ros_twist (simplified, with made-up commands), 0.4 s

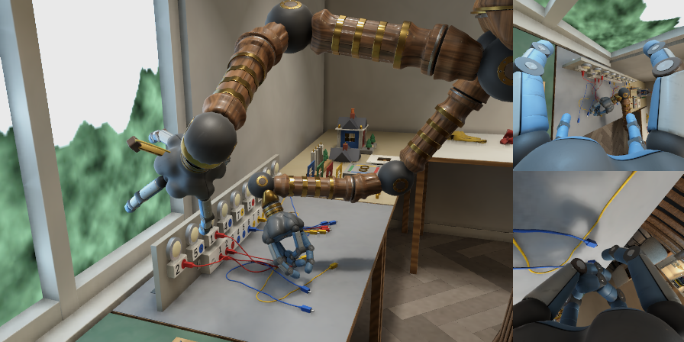R 556 71 65, -55 32 -77, -66 39 64, 0, tips 0 18 153, 22 -1 178, 0 -23 110, -22 0 179. L 704 455 438, 61 -61 -51, 56 -13 82, 195, tips 0 110 179, 110 0 179, 0 -110 179, -110 0 179. Base. Camera 186 1275 747, 37 -88 -29, -93 -38 -3

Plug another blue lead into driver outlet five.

right_twist: {linear: {x: -0.003, y: 0.000, z: -0.007}, angular: {x: -0.01, y: 0.00, z: 0.03}}
right_gripper: {position: 0.000}
right_thumb: {thumb_x: 0.000, thumb_y: 0.000, thumb_z: 0.000}
right_index: {index_x: 0.000, index_y: 0.000, index_z: 0.000}
right_middle: {middle_x: 0.000, middle_y: 0.000, middle_z: 0.000}
right_ring: {ring_x: 0.000, ring_y: 0.000, ring_z: 0.000}
left_twist: {linear: {x: 0.000, y: 0.000, z: 0.000}, angular: {x: 0.00, y: 0.00, z: 0.00}}
left_gripper: {position: 0.195}
left_thumb: {thumb_x: 0.000, thumb_y: 0.000, thumb_z: 0.000}
left_index: {index_x: 0.000, index_y: 0.000, index_z: 0.000}
left_middle: {middle_x: 0.000, middle_y: 0.000, middle_z: 0.000}
left_ring: {ring_x: 0.000, ring_y: 0.000, ring_z: 0.000}
cmd_vel: {linear: {x: 0.000, y: 0.000}, angular: {z: 0.000}}
